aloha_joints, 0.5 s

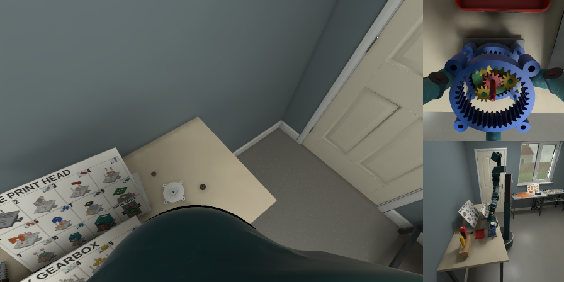R joints -101 49 49 -13 -59 -160, -19 604 103, 0 0 -100, -10 -99 0, 82, tips 0 -52 153, 43 25 152, -40 23 152. Torso joints 752. Base. Camera 99 -16 785, 55 -13 -82, -23 -97 0
[-1.768, 0.846, 0.848, -0.226, -1.027, -2.792, 0.56, 0.000, -0.052, 0.153, 0.043, 0.025, 0.152, -0.040, 0.023, 0.152, 0.752, 0.000, 0.000, 0.000]

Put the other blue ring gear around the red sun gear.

[-1.769, 0.849, 0.786, -0.236, -0.969, -2.775, 0.45, 0.000, -0.039, 0.151, 0.031, 0.011, 0.149, -0.030, 0.015, 0.150, 0.752, 0.000, 0.000, 0.000]
